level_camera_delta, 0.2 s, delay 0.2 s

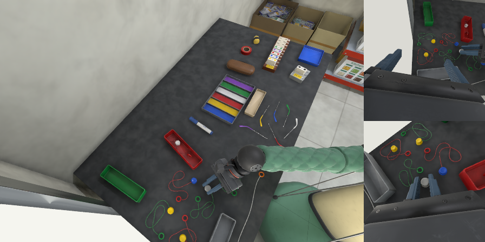R 62 738 118, -65 68 -34, -46 0 89, 22. L 24 605 -124, -60 63 50, 69 9 71, 110. Camera 782, -5 87 49, 100 5 0

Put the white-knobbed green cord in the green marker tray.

R490408495498493501486 L500500500500500500500
